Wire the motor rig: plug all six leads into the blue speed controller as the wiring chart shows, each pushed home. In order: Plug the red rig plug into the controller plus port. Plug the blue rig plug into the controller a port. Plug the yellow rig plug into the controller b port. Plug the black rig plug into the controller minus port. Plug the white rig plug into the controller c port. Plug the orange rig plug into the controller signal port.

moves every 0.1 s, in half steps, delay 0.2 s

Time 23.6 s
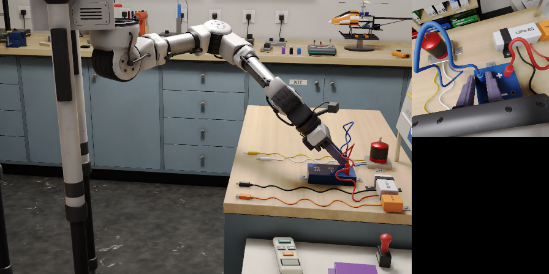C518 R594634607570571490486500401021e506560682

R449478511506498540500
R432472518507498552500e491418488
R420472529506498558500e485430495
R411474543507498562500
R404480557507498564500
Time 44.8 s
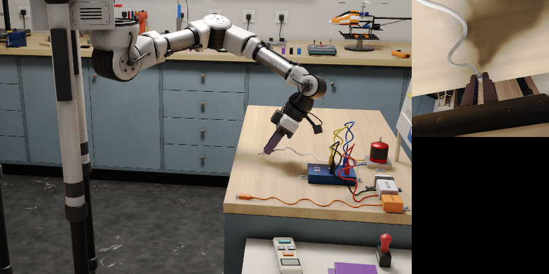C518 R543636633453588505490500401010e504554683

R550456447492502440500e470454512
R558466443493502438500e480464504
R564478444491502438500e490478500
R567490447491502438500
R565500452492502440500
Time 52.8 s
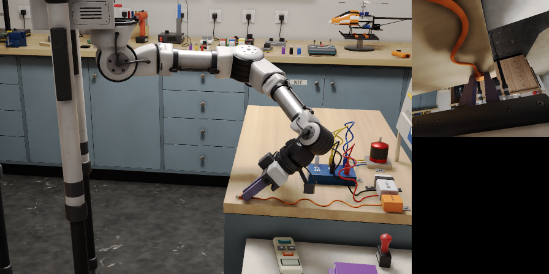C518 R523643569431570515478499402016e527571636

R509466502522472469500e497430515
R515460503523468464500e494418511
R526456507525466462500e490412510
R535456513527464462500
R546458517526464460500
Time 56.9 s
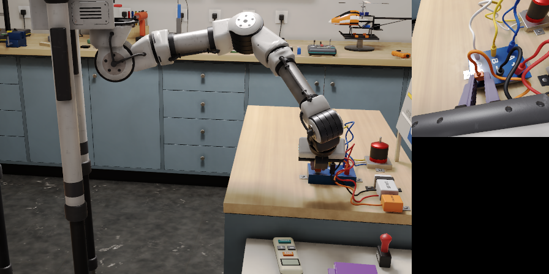C518 R573635596510570570599499486016e526549621

R500510502e498494502
R500502502
R498500502
hold
hold
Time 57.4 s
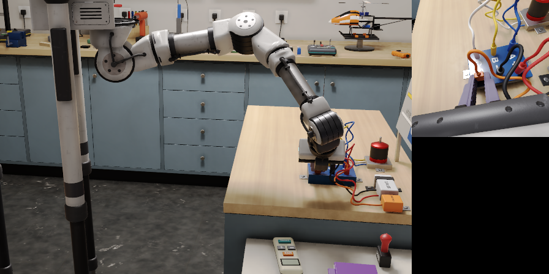C518 R573635596510571570599500486016e526548620

R500500502500500502510
hold
hold
hold
R500498498500502500500
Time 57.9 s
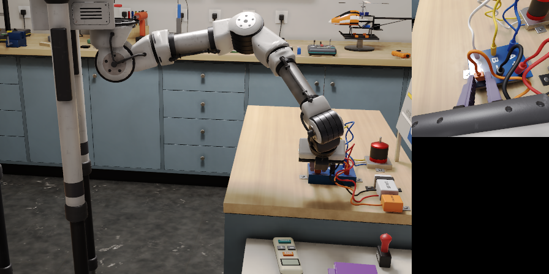C518 R573635596510571570599500486025e526548621

R497492486498508500500
R492486473494518501500
R484480462491526504500
R477474458489530506500e494476520
R467466458487532507500e493476534
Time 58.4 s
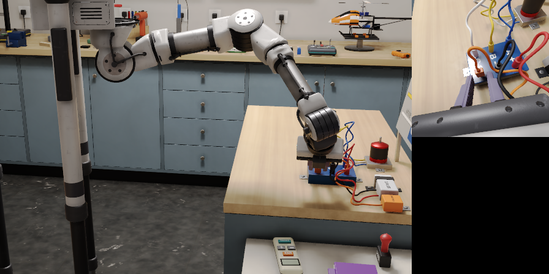C518 R572633592515573567598500478026e525546621

R456464464487534507500e491474543
R444462477487534507500e490478557
R440464486487534507540e489484564
R440470494487532507540e487486566
R443474500487532507540e487500566
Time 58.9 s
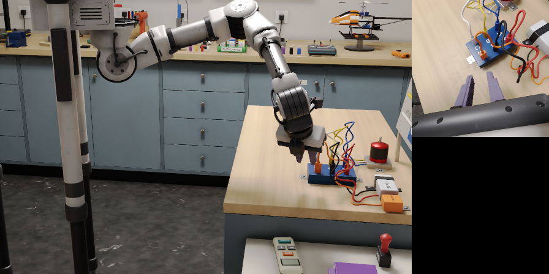C518 R560623584529582550585501448026e523539634

R452478504489528506540e486502562
R464484505493522506540
R480492504496512503540
R492498500498504502540
R500502500498500502540
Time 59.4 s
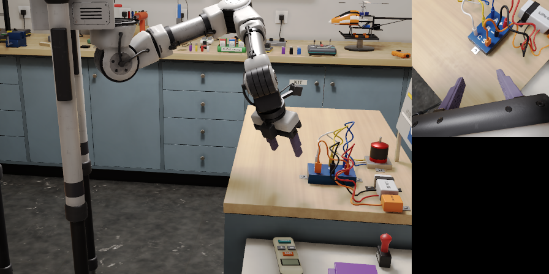C518 R550618584535586536572500431066e520538646

R500502500500500500537
R500500502500500500500
R500500500
hold
hold
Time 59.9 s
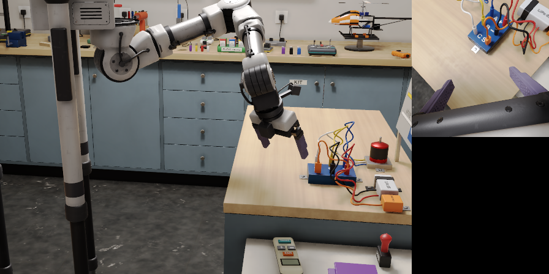C518 R549618584535587536572500431110e519538648

hold
hold
hold
hold
hold
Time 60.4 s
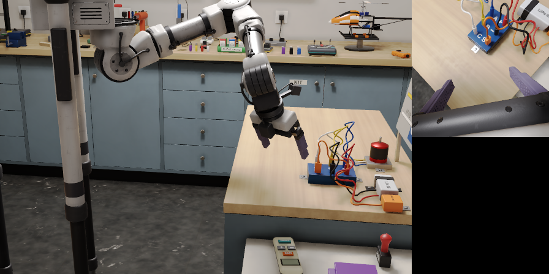C518 R549618584535587536572500431110e519538647

hold
hold
hold
hold
hold
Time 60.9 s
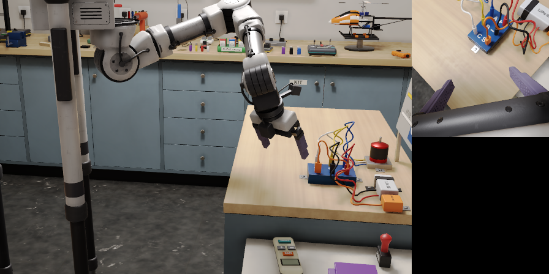C518 R549618584535587536572500431110e519538647

done
